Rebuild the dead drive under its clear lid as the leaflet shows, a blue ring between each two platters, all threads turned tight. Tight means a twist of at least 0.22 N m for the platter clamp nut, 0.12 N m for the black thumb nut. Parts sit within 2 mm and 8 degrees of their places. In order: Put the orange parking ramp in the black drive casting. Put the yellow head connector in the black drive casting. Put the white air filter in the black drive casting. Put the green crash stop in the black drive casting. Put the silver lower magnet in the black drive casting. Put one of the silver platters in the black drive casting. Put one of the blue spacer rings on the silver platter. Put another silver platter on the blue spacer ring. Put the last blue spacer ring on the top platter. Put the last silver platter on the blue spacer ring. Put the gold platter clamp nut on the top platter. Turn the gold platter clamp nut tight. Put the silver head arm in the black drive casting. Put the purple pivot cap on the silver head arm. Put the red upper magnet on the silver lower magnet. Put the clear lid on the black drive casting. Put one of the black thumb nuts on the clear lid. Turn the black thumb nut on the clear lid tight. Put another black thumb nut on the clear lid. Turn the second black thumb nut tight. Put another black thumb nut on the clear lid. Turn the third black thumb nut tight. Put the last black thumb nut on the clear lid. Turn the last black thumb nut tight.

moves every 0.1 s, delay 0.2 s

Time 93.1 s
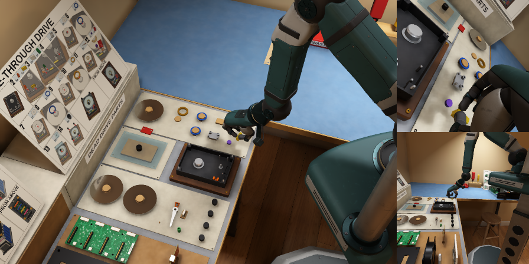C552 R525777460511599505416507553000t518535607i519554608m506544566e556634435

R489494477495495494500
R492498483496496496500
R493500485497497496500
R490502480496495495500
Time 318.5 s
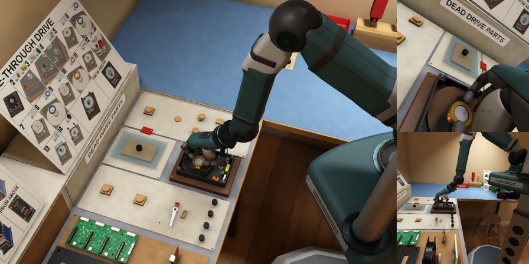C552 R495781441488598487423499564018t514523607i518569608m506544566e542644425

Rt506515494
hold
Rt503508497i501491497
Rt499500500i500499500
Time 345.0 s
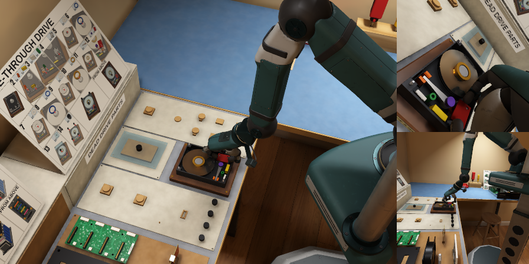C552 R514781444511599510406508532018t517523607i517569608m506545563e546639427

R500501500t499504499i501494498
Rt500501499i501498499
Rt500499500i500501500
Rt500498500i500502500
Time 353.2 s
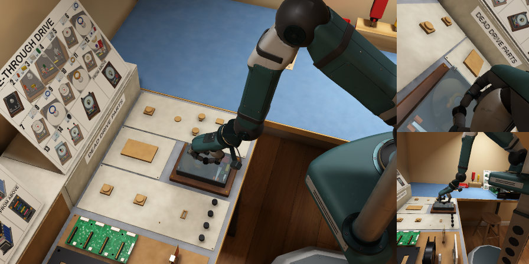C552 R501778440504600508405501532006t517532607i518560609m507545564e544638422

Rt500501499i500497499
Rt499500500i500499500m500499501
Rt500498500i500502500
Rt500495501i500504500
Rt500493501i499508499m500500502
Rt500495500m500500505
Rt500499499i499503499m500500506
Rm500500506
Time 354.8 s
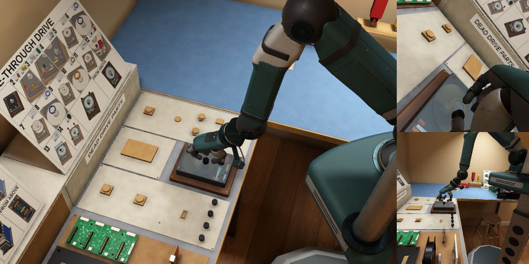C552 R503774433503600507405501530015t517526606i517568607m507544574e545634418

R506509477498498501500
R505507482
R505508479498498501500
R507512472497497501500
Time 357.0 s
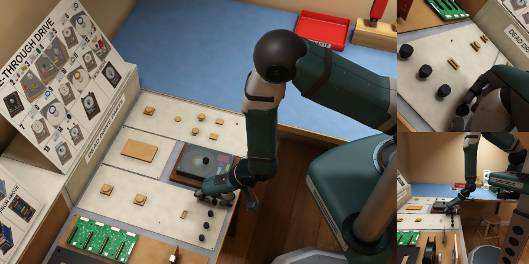C552 R507789411500600500403500523013t517527607i517567607m507544574e533648409

Ri500495500
Rt500501500
Rt500502500i500495500
Rt500503500i500497500
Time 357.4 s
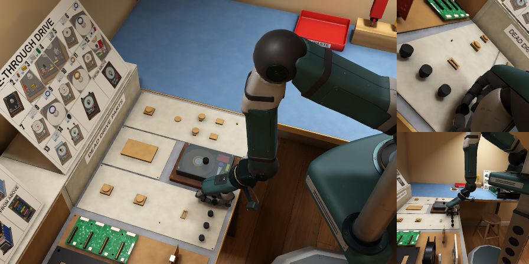C552 R507789411500600500403500523006t517531607i518561608m507544574e533648409

Rt500500499i500499499
Rt501503498i501496498m500500498
Rt501505496i501494496m500500497
R500499500t501506497m500500497
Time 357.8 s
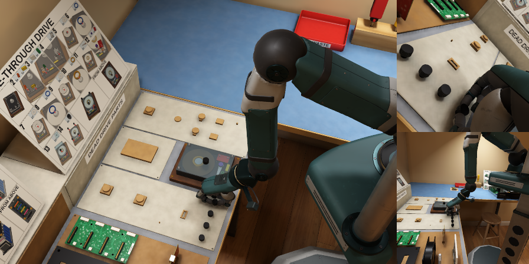C552 R507789411500600500403500523005t517532606i518559608m507544574e533648409

R501494501t500507498i501493497m500500497
R502489502t500506498m500500497
R503487505500501500500m500500497
R504488508500502500500m500500497
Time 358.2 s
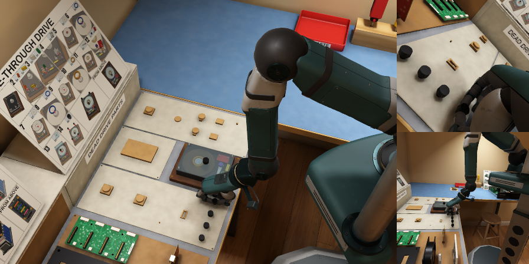C552 R507787411500600500403500523003t518533606i518559607m507544569e535646409

R506486513500504500500
R508484516500505500500m500500497
R508486514500504500500
R506489512500503500500m500500497
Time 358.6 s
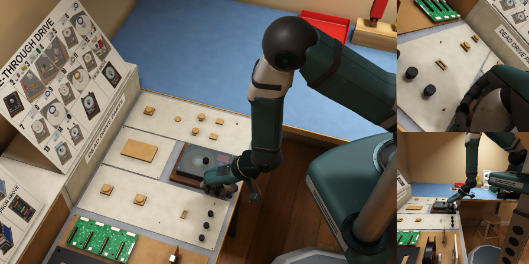C552 R509781416500600500404500528003t518533606i518559608m507544566e539640411

R507488514500504500500
R508487517500505500500
R508492514500504500500m500501499
R505499509500502499500
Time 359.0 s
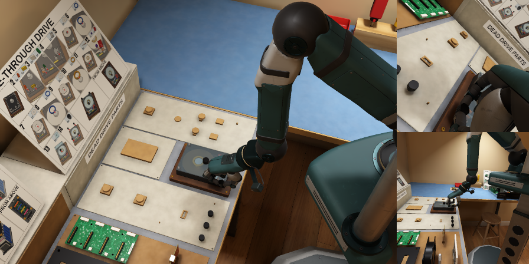C552 R512776421500600500406500533003t518533606i518559608m507544563e543635414

R501502504500501499500
R500501502
hold
hold
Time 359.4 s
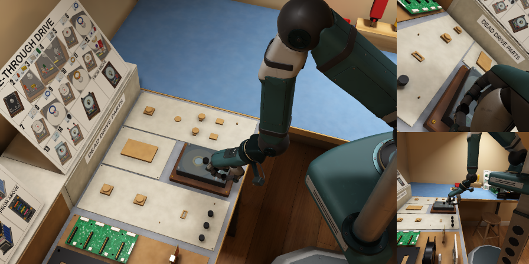C552 R513776423501600500406500535003t518533606i518559608m507545563e544635416

R500501500500501503500
R500503500500502505500
R500505500500502504500
R500506500
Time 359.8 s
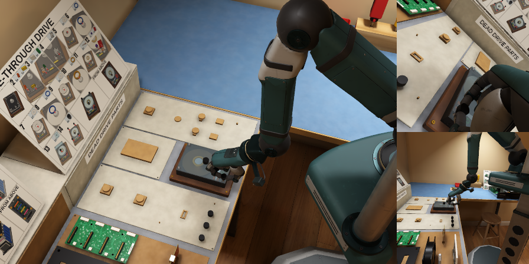C552 R513777423497600500407497537003t518533606i518559608m507545563e543637416

R500505500
hold
hold
Rt501504498i501494497
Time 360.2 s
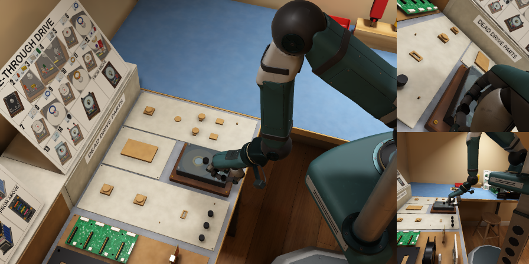C552 R513778424496600500407496538003t517534606i518559608m507545563e542639417

Rt500501499i500498499
Rt500499500i500501500
Rt500496501i500503500
Rt500494501i500505500
Rt499484500i498518499m500499505
Rt498482509i497525511m500499506
Rt498481516i497521517m500500506
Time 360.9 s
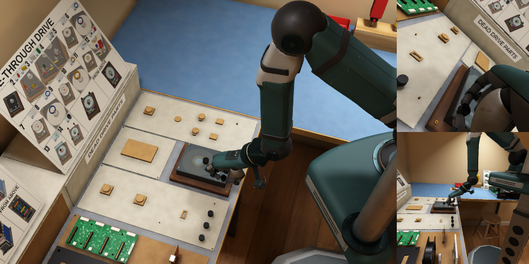C552 R513778423496600500407496538015t517526607i518567608m507544564e541639417

Rt499486515i499511514m500500506
Ri500509509m500500505
Rt501495503i500514504m499500504
Ri500516502
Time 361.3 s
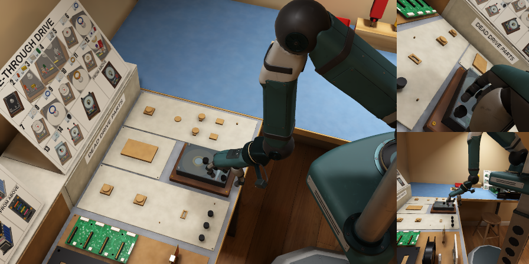C552 R513776423493600501408493538041t515506623i515580624m507544572e542637417

R499509501i500519500m500500501
R499502502t499499500i501518498
R499493501500499495500t499500500i501510498
R500484501502493491500i501504499
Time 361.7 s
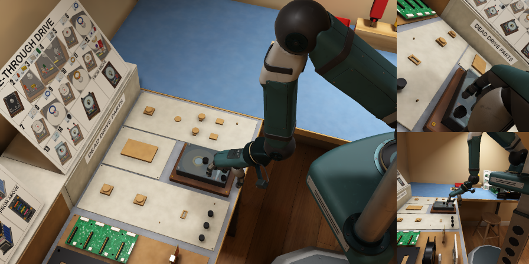C552 R513776423494600501408494538052t516503624i515596626m506544574e542637416

R500481500505485485500i500495500
R499484500508476478500i500491501
R499487500508468473500i499492500
R499488499507463471500
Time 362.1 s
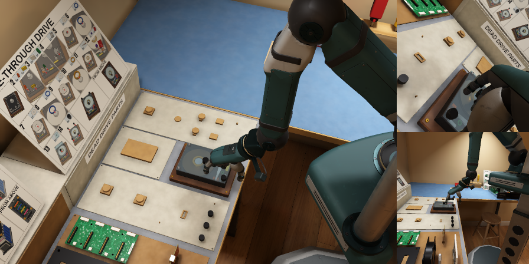C552 R514770424512599508402510519051t515503624i516594625m506544574e549628413

R500488499505461472500
R501488500502459473500
R501489499500457475500
R501493498499454480500
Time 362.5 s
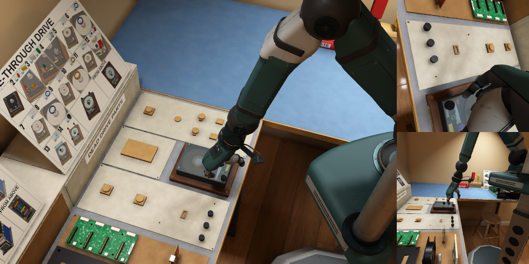C552 R515765425538587531417547470049t515503624i515590625m506544574e551624410

R501496498499449487500
R500499497500445493500
R500501497500443498500
R500503498500442500500
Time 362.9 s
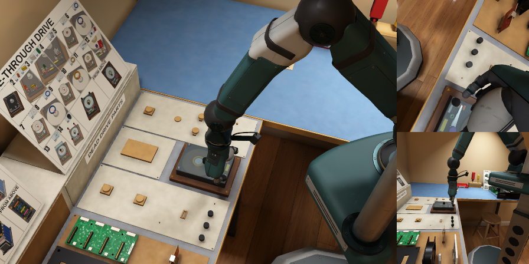C552 R515762425524580555467560427049t515503624i515590625m506544574e549626407

R499502500500443500500
R499502501500444500500
R499502502500446500500
R499502502500451500500
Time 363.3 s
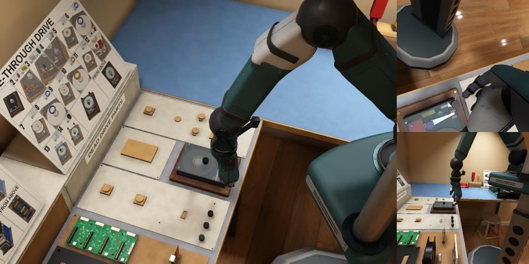C552 R512763425477580556530560426049t515503624i515590625m506544574e550625406

R498502502500457500500
R498501501500467500500
R499501501500478500500
R500500501500489500500
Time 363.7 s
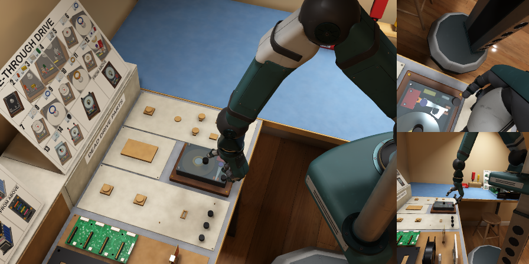C552 R511764424449580532567560457049t515503624i515590625m506544574e551624407

hold
hold
R500500500
R500501500
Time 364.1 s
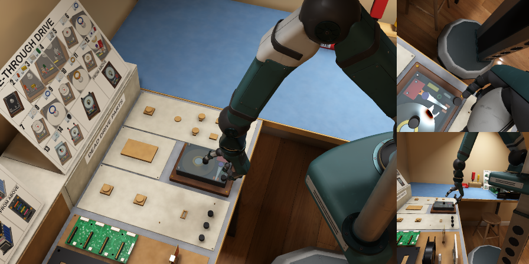C552 R510764424446580527571560464049t515503624i515590625m506544574e551624407

R500504500
R500507500
R500508500
R499506501
R496503502
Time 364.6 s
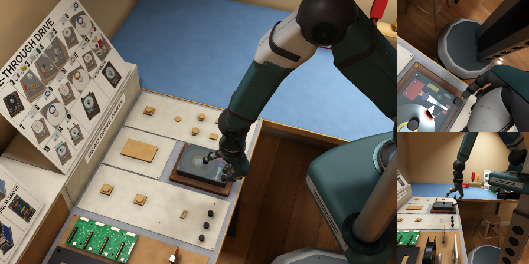C552 R510766424446580527571560464049t515503624i515590625m506544574e549626408

R494501504500504500500
R496501505500524500500
R500500505500545500500
R503500504500557500500
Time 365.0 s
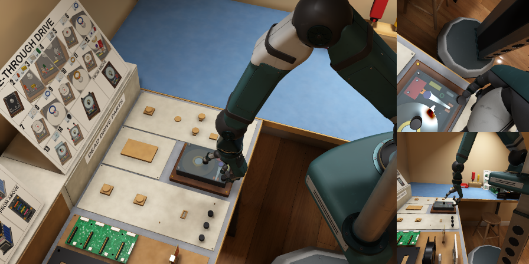C552 R509767426450580534566560455050t515503624i515592625m506544574e548627408

R504500504500560500500i501497501
R505500503500560501500i500496501
R505500502500560501500i500495501
R505500500500560500500
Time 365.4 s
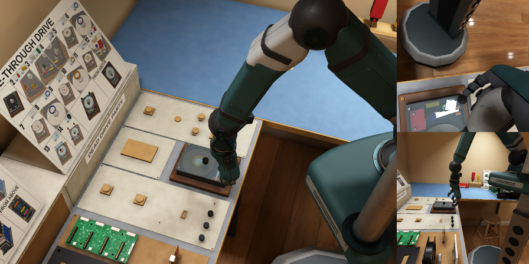C552 R513767428491580559513560421050t515503624i516593625m506544574e547628409

R505500499500561500500i499494501
R505500498500561500500i499493501
R504500498500560501500
R504500497500560501500i499493501
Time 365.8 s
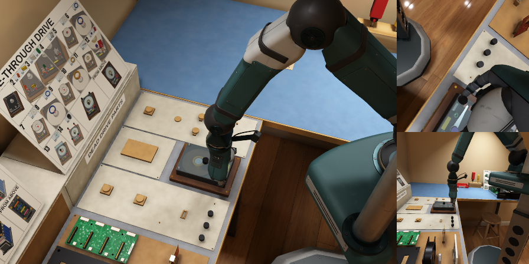C552 R517767427539580546450560438050t515503624i516593625m506544574e547629411

R504500496500561500500i499492500
R503500495500561500500i498492500
R502500495500560500500i498491500
R501500495500561500500
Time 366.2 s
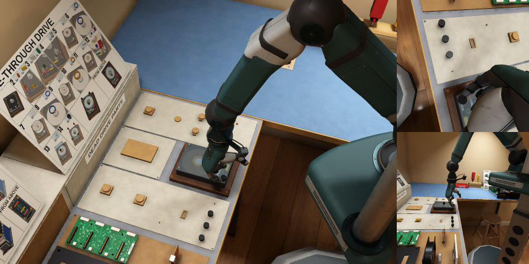C552 R518767423560580503420560496050t515503624i516592625m506544574e548629413

R500500494500561500500
R499500494500560500500i499491501
R498500495500560500500
R498500496500560499500
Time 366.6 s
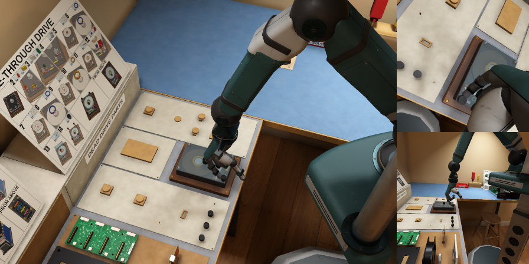C552 R516767419541580457444560558049t515503624i514592625m506544574e549628414

R497500497499561499500i500491500
R497500498500561499500
R496500498500560499500i501490500
R496500499500560500500
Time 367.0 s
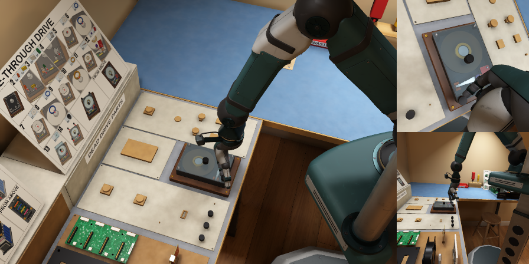C552 R512767418495580440506560580049t515503624i514591625m506544574e550627414

R496500500500560500500
R496500502500560500500i500489501
R496500503500560499500
R497500504500560499500i500488501
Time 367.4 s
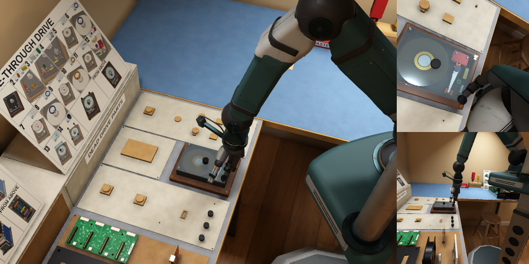C552 R509767420452580464563560548049t515503624i515592625m506544574e550626411

R498500504500556500500
R501500502500537501500
R505500500500512501500i499489500
R504500498500480500500
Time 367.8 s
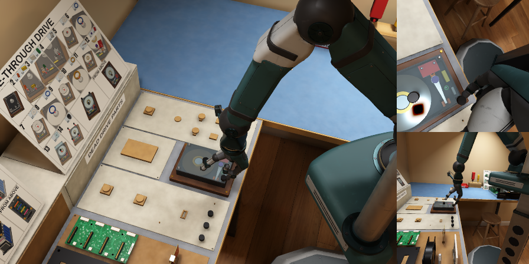C552 R509767423440580504580560494048t515503624i516589626m506544574e549626409

R502500498500456500500i499494500
R500500499500443500500i500497500
R500499499500441500500i500498500
R500499499500441500500i501500500
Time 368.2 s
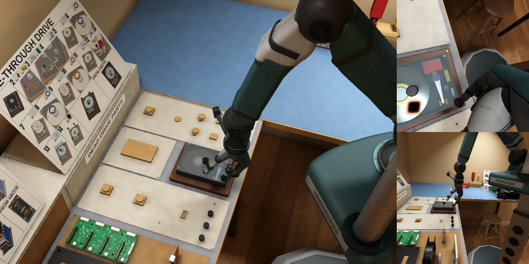C552 R511768422445580475573560533046t515503624i514584626m506544574e550626411

R501500499500440501500i501501500
R501500499500440501500i501502500
R502500499500440500500i501502500
R502500499500440500500i501502500
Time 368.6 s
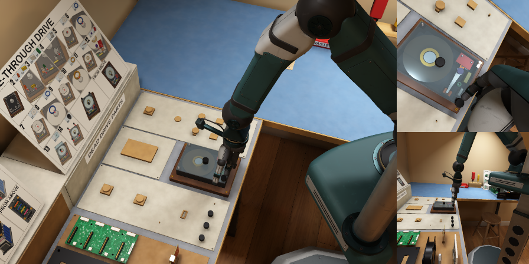C552 R512767420482580443524560576046t515503624i515586625m506544574e550627414

R502500500500441500500i500503500
R502500501500441500500i500503500
R502500501500441500500
R501500501500440500500
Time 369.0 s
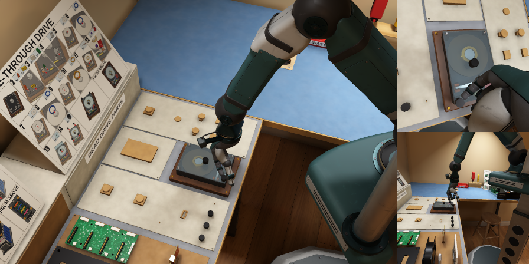C552 R515767420531580448459560569048t515503624i515589626m506544574e549628415

R501500501500440500500
R500500502500440500500
R501500501500441500500
R501500501500441500500
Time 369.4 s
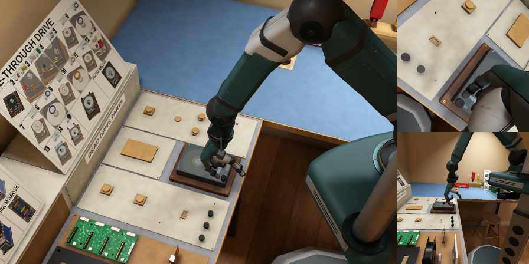C552 R516768422559580489421560515049t515503624i515590626m506544574e547630414

R500499502500441500500
R499499502500440500500
R499500501500440500500
R499500501500440500500
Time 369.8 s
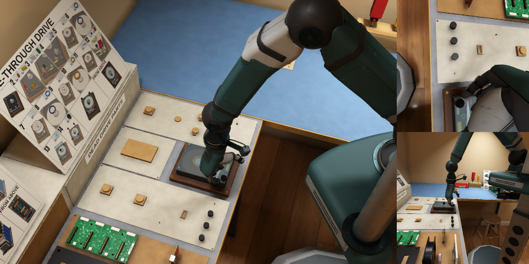C552 R516767425547580537437560451049t515503624i515590626m506544574e546630410

R499500501500441500500
R499500501500441500500
R499500500500441500500
R499500500500440500500
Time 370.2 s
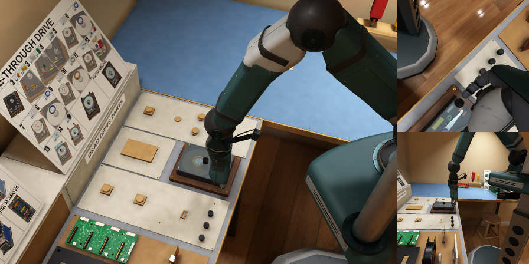C552 R513767426504580560494560420049t515503624i515590626m506544574e547629408

R499500499500441500500
R499500499500441499500
R499499499500444500500
R499499500500463500500
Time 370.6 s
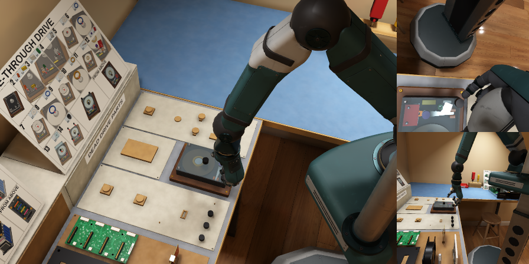C552 R511768425458580543556560443049t515503624i515590626m506544574e548627407

R500500500
hold
hold
R496500502
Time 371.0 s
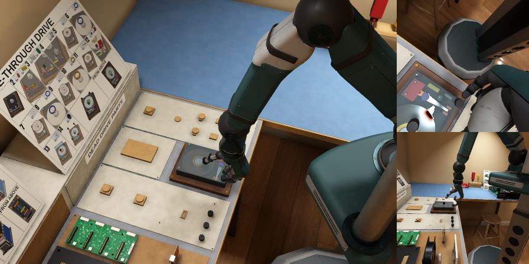C552 R511767424446580527571560464049t515503624i515590626m506544574e549626408

R493500504500504500500
R495500505500524500500
R500499505500545500500
R503500505500557501500
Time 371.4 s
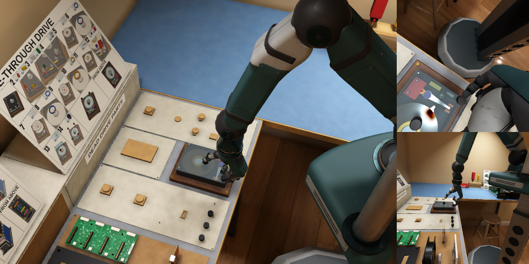C552 R509767426451580534566560455050t515503624i515592625m506544574e548627408

R504500504500560501500i499497500
R504500503500561500500i499496500
R505500502500560500500
R505500500500560501500i499495501
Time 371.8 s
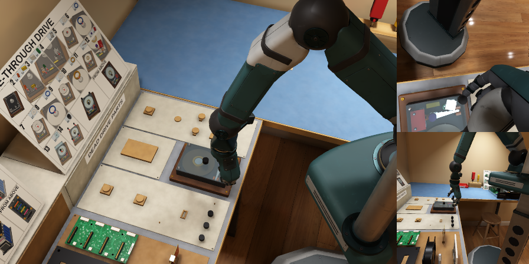C552 R513767428491580559513560421050t515503624i516593625m506544574e547628409

R505500499501560501500i499494501
R504500498500561501500i499493501
R504500498500561500500
R504500497500561500500i499492500
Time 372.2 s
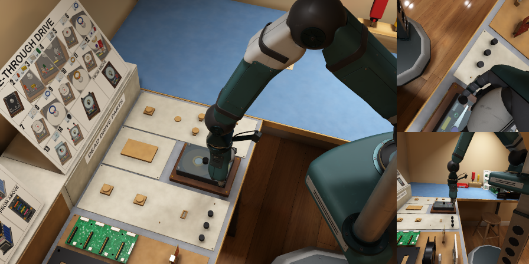C552 R517767427538580547450560438050t515503624i516593625m506544574e547629411

R504500496500561500500
R503500495500561500500i499491500
R502500494500561500500
R501500494500560500500i499491501
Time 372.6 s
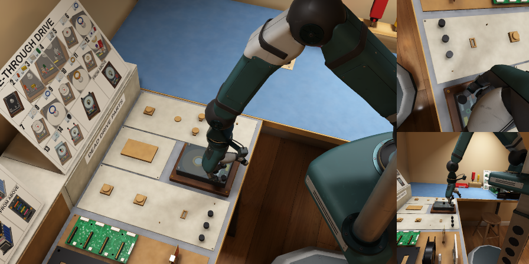C552 R518767423560580503420560497050t515503624i515593625m506544574e548629413

R500500494500560500500i499491501
R499500495500561500500
R498500495500561500500i500490501
R497500496500561500500
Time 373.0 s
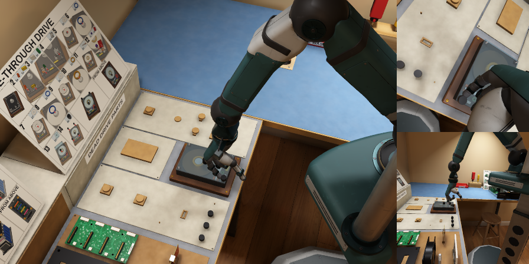C552 R516767419542580457444560557050t515503624i515592625m506544574e549628414

R497500497500560499500
R497500498499560499500i500490500
R496500498500560499500
R496500499500560500500i500489500
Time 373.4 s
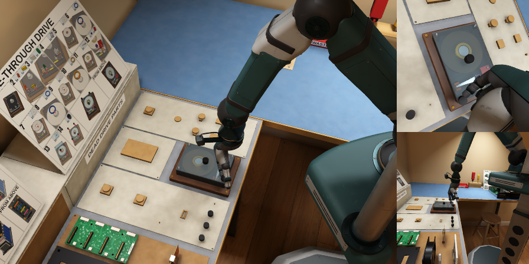C552 R512767418495580440506560580049t515503624i515592625m506544574e550627414

R496500501500560500500
R497500502500560499500
R496500503500560499500i499488501
R497500503500560500500
